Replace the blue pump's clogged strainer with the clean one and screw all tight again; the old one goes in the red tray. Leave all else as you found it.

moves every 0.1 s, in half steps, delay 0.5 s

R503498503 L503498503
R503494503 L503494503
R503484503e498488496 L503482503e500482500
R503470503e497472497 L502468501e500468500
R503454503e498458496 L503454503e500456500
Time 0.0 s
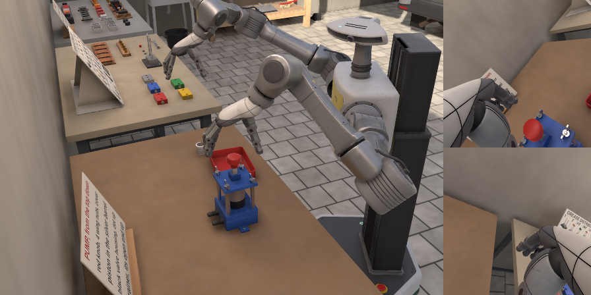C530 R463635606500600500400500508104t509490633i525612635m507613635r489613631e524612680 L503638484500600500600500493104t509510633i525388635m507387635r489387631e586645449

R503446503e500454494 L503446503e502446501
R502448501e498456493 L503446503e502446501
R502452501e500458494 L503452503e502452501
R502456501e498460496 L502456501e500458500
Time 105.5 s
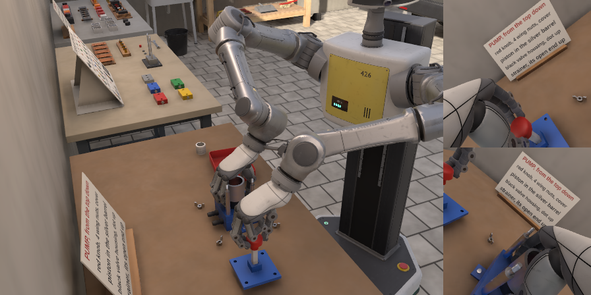C530 R502678485500600500408500460050t513516634i525580636m507583636r489581631e504587570 L512666432500600500594500535028t515472634i526428635m507428635r489453560e623601452

R500458503t502525495 Lt502466487
R502448504t502525495 Lt502466487
R502434504t502526494 Lt502466487
R500416503t502527494 Lt502466487
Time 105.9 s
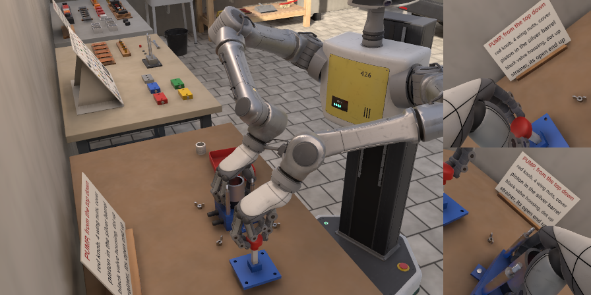C530 R502678485500600500408500460046t513519634i525579635m507583635r489577631e504587570 L512666432500600500594500535028t515472634i526428635m507428635r489453560e623601452

R500408503t502527494 Lt502466487
R502414504t502527494 Lt502466487
R502442504t502527494 Lt502466487
R500474503t502527494 Lt502466487
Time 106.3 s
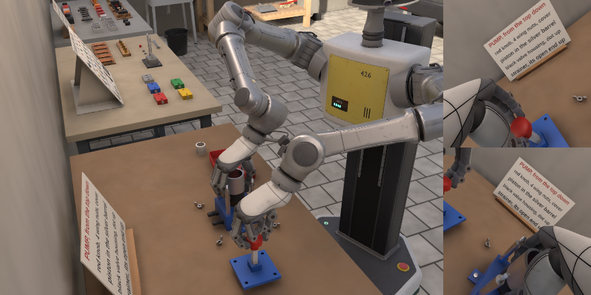C530 R502671485500600500408500460046t513518634i525578635m507582636r489575631e504583572 L512666432500600500594500535028t515472634i526428635m507428635r489453560e624601452

Rt502527494 Lt502466487
Rt502527494 Lt502466487
R500498503t502527494 Lt502466487
Rt502527494 Lt502466487
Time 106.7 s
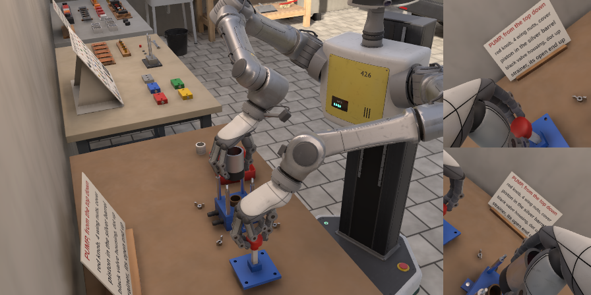C530 R503653485500600500408500460045t513518634i525578635m507582636r489575631e506576577 L512666432500600500594500535028t515472634i526428635m507428635r489453560e624601452

R494496510t502527494 Lt502466487m499517493
R477494527500502500500t502527494 Lt502466487
R456494549t502527494e475496539 Lt502466487
R437492568500502500500t502527494e465494560 Lt502466487
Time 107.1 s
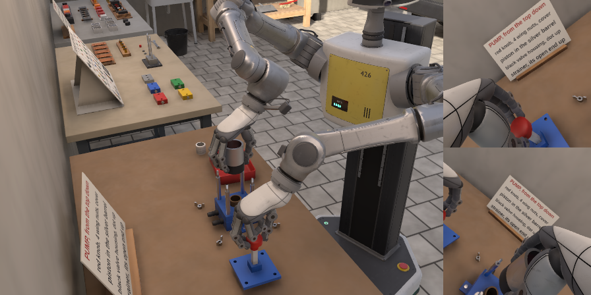C530 R502650485500600500408500460045t513518634i525578635m507582636r489575631e506574578 L512666432500600500594500535028t515472634i526428635m507428635r489453560e623601452

R428496578500502500500t502527494e459500570 Lt502466487
R427512580t502527494e457510569 Lt502466487
R429534574500502500500t501527494e460520560 Lt502466487
R437556565501504498500t501527494 Lt502466487
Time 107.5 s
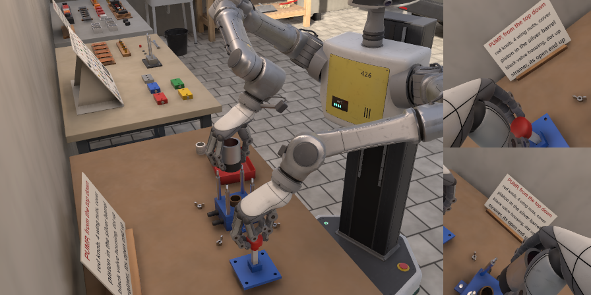C530 R499650488500600500408500460045t513518634i525578635m507582636r489575631e505574580 L512666431500600500594500535028t515472634i526428635m507428635r489453560e623601452

R446574557t501527494 Lt502466487
R453584552502504501500t501527494 Lt502466487
R458586546t501527494 Lt502466488
R469588537t501527494 Lt502466488
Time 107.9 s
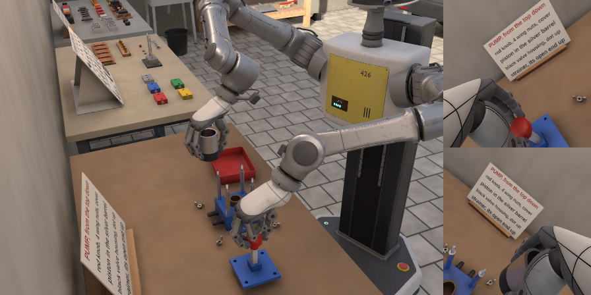C530 R484652504500600500408500461045t513518634i525578635m507582636r489575631e497573595 L512666432500600500594500535028t515472634i526428635m507428635r489453560e624601452

R478586526500502500500t501527494e481544492 Lt502466487
R489570517t501527494m500490497e487536484 Lt503466487
R496550507t501527494e492528485 Lt503466487
R502540504t501527494e494526482 Lt503466487
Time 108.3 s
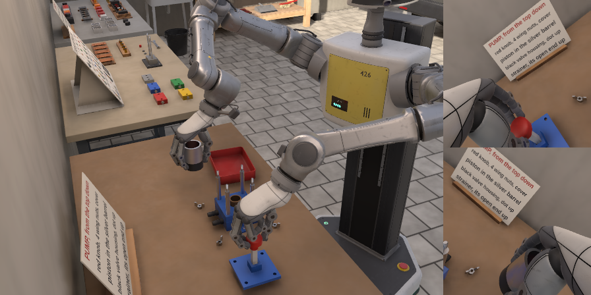C530 R472668516500600500407500464045t513518634i525578635m507582636r489575631e489580604 L512666432500600500594500535028t515472634i526428635m507428635r489453560e624601452

R502528501t501527494e496522486 Lt503466487
R502514501t501527494e498514490 Lt503466487
Rt501527494e500506494 Lt503466487
Rt501527494 Lt503466487
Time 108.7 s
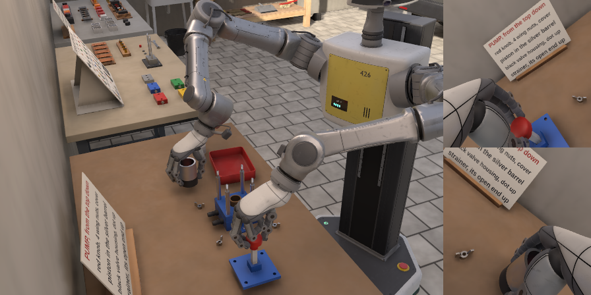C530 R468686520500600501406500465045t513518634i525578635m507582635r489575631e485588604 L511666432500600500594500535028t515472634i526428635m507428635r489453560e624601452

Rt501527494 Lt503466487
Rt500518497i499491498m500493499r500498500 Lt503466487
Rt500504500i500498500m500498500r500499500 Lt503466487
Rt500499500i500501500m500501500r500501500 Lt503466487
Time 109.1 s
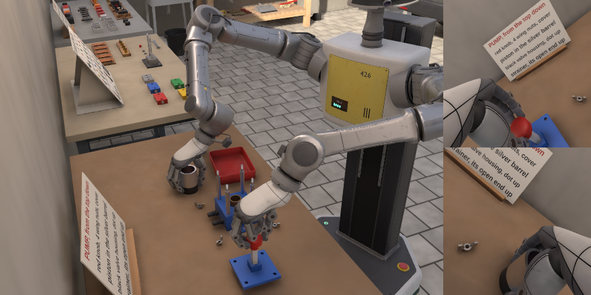C530 R468691520500600500406500465045t513518634i525578635m507582635r489575631e484592602 L512666432500600500594500535028t515472634i526428635m507428635r489453560e624601452

Lt503466487
Ri500501500m500501500r500501500 Lt503466487
Rt500500499i500501500m500501500r500502500 Lt503466487
Rt500497500i500504500m500504500r500504500 Lt503466487
Rt499494500i500510500m500507500r500510500 Lt503466487
Rt499492500i500512500m500509500r500515500 Lt503466487
Rt499493500i500510500m500508500r500514500 Lt503466487
Rt499497500 Lt503466487
Rm500501500 Lt503466488
Lt503466488
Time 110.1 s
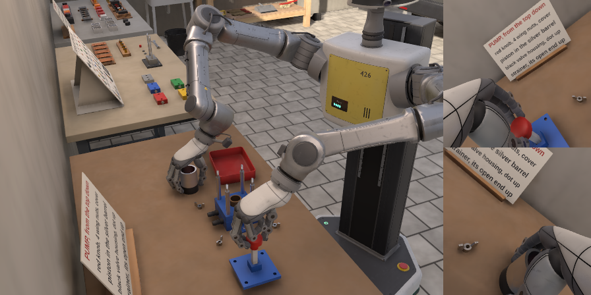C530 R468691520500600500406500465052t513515634i525581636m507585636r489578631e484591602 L512666432500600500594500535028t515472634i526428635m507428635r489453560e624601452

Lt503466487
R500492503 Lt503466487
R500474503 Lt503466487
R503452503 Lt503466487
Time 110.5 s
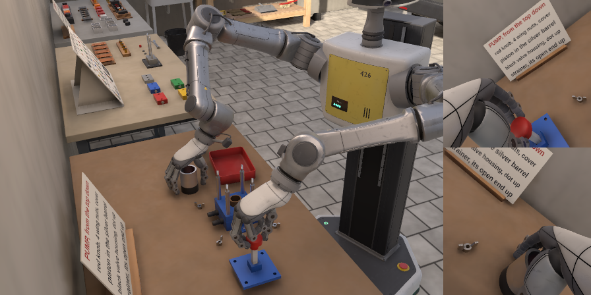C530 R468691520500600500406500465071t511507634i525594636m507595636r488594631e484591602 L512666432500600500594500535028t515472634i526428635m507428635r489453560e624601452

R503436503 Lt503466488
R500428503 Lt503466488
R502428501 Lt503466487
R504430498 Lt503466487
R515436489 Lt503466487
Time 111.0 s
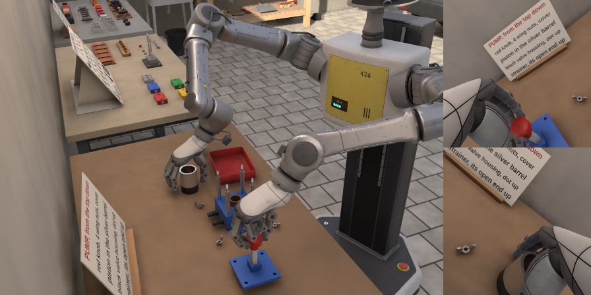C530 R467687520500600500406500465071t511507634i525594636m507595636r488595631e484590603 L511666432500600500594500535028t515472634i526428635m507428635r489453560e624601452

R529440475e518474481 Lt503466488
R545440457500498500500e525472464 Lt503466488
R558438444500496500500 Lt503466487
R564444437 Lt503466487
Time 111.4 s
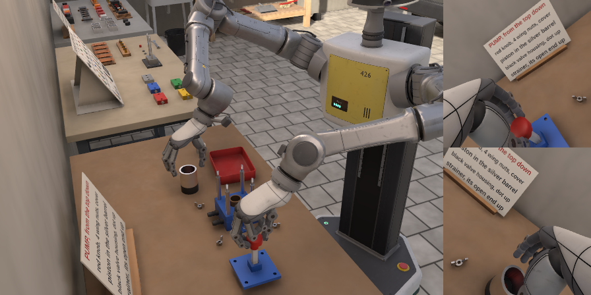C530 R468673520500600500406500465071t511507634i525594636m507595636r488595631e486584607 L512666432500600500594500535028t515472634i526428635m507428635r489453560e624601452

R567458433499498502500 Lt503466487
R571476432 Lt503466487
R572490430500498500500 Lt503466487
R571500432 Lt503466487
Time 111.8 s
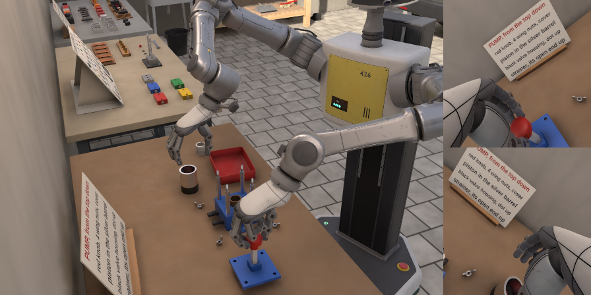C530 R475660513500600500407500464071t511507634i525594636m507595636r488595631e490577605 L512666432500600500594500535028t515472634i526428635m507428635r489453560e623601452

R563504441498498499500e538508430 Lt503466487
R549504455e531508448 Lt503466487
R532500472 Lt503466487
R513500490 Lt503466487
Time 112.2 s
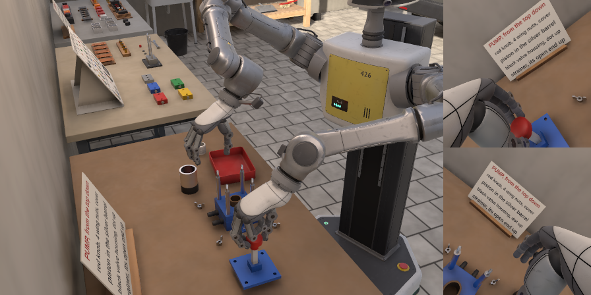C530 R489652498499600500407500463071t511507634i525594636m507595636r488595631e497574592 L512666432500600500594500535028t515472634i526428635m507428635r489453560e623601452

Lt503466487
Lt503466487
Lt503466487
Lt503466487
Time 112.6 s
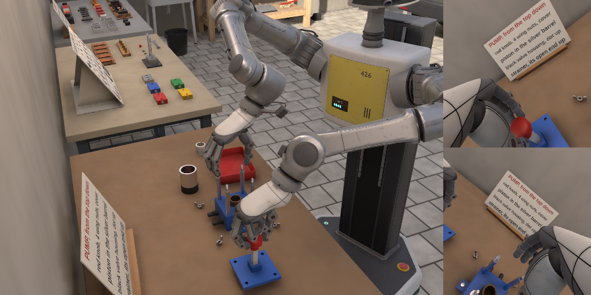C530 R502653486500600500408500462071t511507634i525594636m507595636r489595631e506575578 L512666431500600500594500535028t515472634i526428635m507428635r489453560e623601452

R500506503t500503500i499499500m500497500r500497500 Lt503466487
R500528503t501506500i499495500m500494500r500494500 Lt503466487i496520493
R500550503t501509500i500492500m500491500r500491500 Lt503466487
R500566503t501504500i500491500m500495500r500495500 Lt503466487
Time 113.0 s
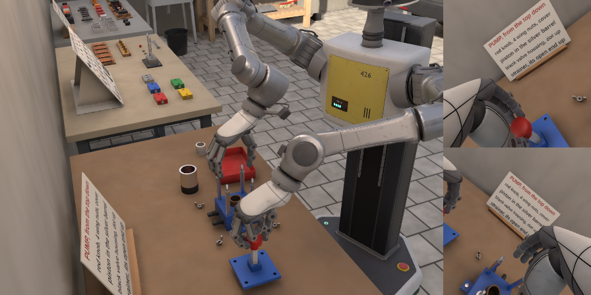C530 R502653485500600500408500462071t511507634i525594636m507595636r489595631e507575576 L512666432500600500594500535028t515472634i526428635m507428635r489453560e623601452

R500572503t501504500i500496500m500495500r500495500 Lt503466488i498519494
R502572504t500499500m500499500 Lt503466488
R502562504t500508499i500496499m500497499 Lt503466488
R500548503t500501500i500498500m500499500 Lt503466487
R499532504t500503500i500498500m500498500 Lt503466487
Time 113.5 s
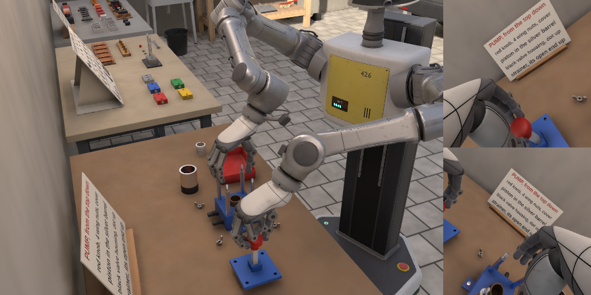C530 R502659485500600500408500461060t512513634i525590636m507589636r489589631e506578575 L512666432500600500594500535028t515472634i525428635m507428635r489453560e624601452

R500514503t500499500i500501500m500500501 Lt503466487
Rm500500499 Lt503466487
Rm500501500 Lt503466487
Lt503466487
